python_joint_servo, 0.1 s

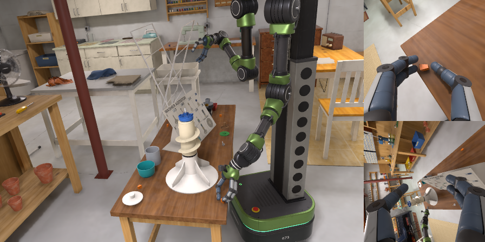R joints 75 -10 139 103 -99 118, 351 -377 497, 77 29 -56, -42 -43 -80, 78, tips 0 -42 145, 12 51 147, -12 54 147. L joints 40 -6 69 53 -43 23, 449 462 22, 52 53 -67, 47 -83 -30, 25, tips 0 22 145, 12 -20 146, -12 -20 146. Torso joints 678. Base. Camera 712 1425 852, -11 -91 -41, -98 17 -10
right.servo_j([1.307, -0.182, 2.422, 1.802, -1.726, 2.054])
right.gripper.move(0.078)
right.move_thumb(0.000, -0.042, 0.145)
right.move_index(0.012, 0.051, 0.147)
right.move_middle(-0.012, 0.054, 0.147)
left.servo_j([0.693, -0.108, 1.202, 0.924, -0.755, 0.395])
left.gripper.move(0.025)
left.move_thumb(0.000, 0.022, 0.145)
left.move_index(0.012, -0.020, 0.146)
left.move_middle(-0.012, -0.020, 0.146)
torso.move(0.678)
base.move(0.000, 0.000, 0.000)

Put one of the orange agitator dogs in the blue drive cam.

right.move_thumb(0.000, -0.042, 0.146)
right.move_middle(-0.012, 0.055, 0.147)
left.gripper.move(0.019)
left.move_thumb(0.000, 0.016, 0.145)
left.move_index(0.012, -0.021, 0.146)
left.move_middle(-0.012, -0.017, 0.146)
